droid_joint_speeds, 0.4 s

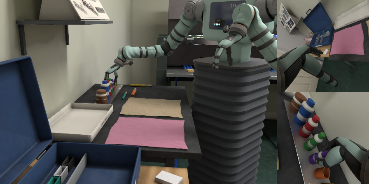R joints -4 40 12 89 55 -64 21, 393 -521 54, 0 0 -100, 97 -24 0, 16, tips 13 25 104, 17 54 105, 3 53 105. L joints 20 26 -12 137 80 -148 94, 382 203 258, 0 0 -100, -100 0 0, 81, tips 13 10 103, 18 -89 104, 3 -90 105. Torso joints 400. Base. Camera 1230 736 413, -62 -74 -26, -77 64 0

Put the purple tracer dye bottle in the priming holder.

[0.00, 0.00, 0.00, 0.00, 0.00, 0.00, 0.00, 0.69, -0.002, -0.034, 0.007, 0.001, 0.030, 0.005, -0.001, 0.020, 0.002, 0.00, 0.00, 0.00, 0.00, 0.00, 0.00, 0.00, 0.00, 0.000, 0.000, 0.000, 0.000, 0.000, 0.000, 0.000, 0.000, 0.000, 0.000, 0.000, 0.000, 0.000]
